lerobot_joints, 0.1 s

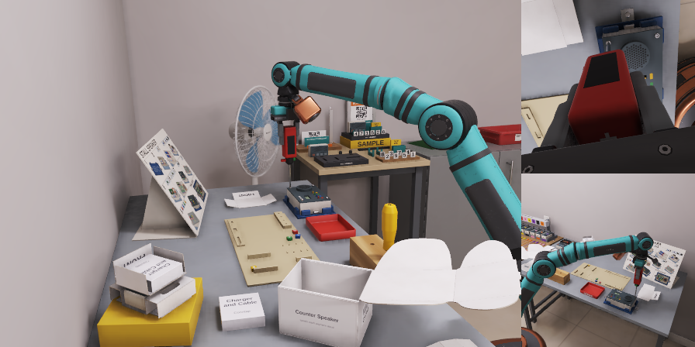R joints 58 28 53 0 99 -148, 519 -724 224, 0 0 -100, -100 -1 0, 42. Camera 998 720 515, -24 -94 -26, -96 26 -4
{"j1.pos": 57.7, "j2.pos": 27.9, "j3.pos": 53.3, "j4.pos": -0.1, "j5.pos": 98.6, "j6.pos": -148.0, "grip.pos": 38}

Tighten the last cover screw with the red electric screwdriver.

{"j1.pos": 57.7, "j2.pos": 27.8, "j3.pos": 53.1, "j4.pos": 0.1, "j5.pos": 98.6, "j6.pos": -148.2, "grip.pos": 29}
